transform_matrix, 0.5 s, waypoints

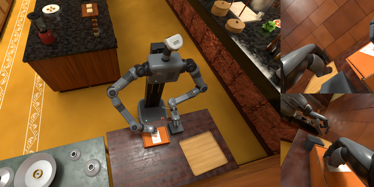R 486 -128 87, 3 53 -85, 36 79 50, 0, tips 16 47 121, 24 52 125, 6 51 123, -14 43 57. L 491 50 146, 65 3 -76, -76 -3 -65, 16, tips 17 -30 124, 25 -63 124, 6 -63 124, -13 -40 66. Base. Camera 882 -340 1419, -52 8 -85, 13 99 2
right matrix: -0.932 0.361 0.029 0.486 0.321 0.785 0.529 -0.128 0.168 0.503 -0.848 0.087; gripper: 0.000; thumb: 0.016 0.047 0.121; index: 0.024 0.052 0.125; middle: 0.006 0.051 0.123; ring: -0.014 0.043 0.057
left matrix: 0.044 -0.762 0.646 0.491 -0.999 -0.033 0.030 0.050 -0.002 -0.646 -0.763 0.146; gripper: 0.016; thumb: 0.017 -0.030 0.124; index: 0.025 -0.063 0.124; middle: 0.006 -0.063 0.124; ring: -0.013 -0.040 0.066
base: 0.000 0.000 0.000

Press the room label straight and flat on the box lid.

right matrix: -0.931 0.364 0.020 0.544 0.319 0.788 0.527 -0.108 0.177 0.497 -0.850 0.084; thumb: 0.016 0.042 0.122; index: 0.024 0.051 0.125; middle: 0.006 0.051 0.125; ring: -0.014 0.044 0.055
left matrix: 0.045 -0.763 0.645 0.492 -0.999 -0.034 0.030 0.051 -0.001 -0.646 -0.764 0.145; thumb: 0.017 -0.031 0.124; index: 0.025 -0.062 0.125; ring: -0.013 -0.041 0.066
base: 0.000 0.000 0.001
